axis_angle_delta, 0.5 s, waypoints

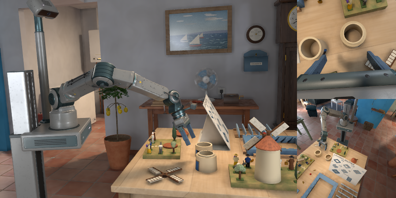R 720 -180 933, 38 -15 -91, -38 -93 -1, 110. Base. Camera 479 -1531 1347, 3 99 -15, 100 -4 -4

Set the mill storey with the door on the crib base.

position: 5.1 -4.7 -1.2; rotation: 0.05 -0.07 -1.00 2.5
